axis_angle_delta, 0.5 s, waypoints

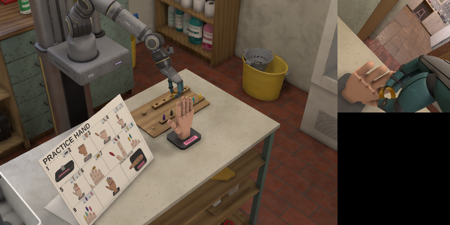R 618 67 225, -1 0 -100, 100 0 -1, 20, tips 13 22 105, 18 54 105, 3 55 105. Base. Camera 1618 -879 1251, -57 52 -63, 67 74 0

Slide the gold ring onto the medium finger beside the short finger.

position: 4.4 2.5 1.3; rotation: 0.65 -0.71 0.27 0.2; gripper: 0.5; thumb: 0.0 0.5 -0.1; index: 0.0 -0.3 0.0; middle: 0.0 -0.2 0.0
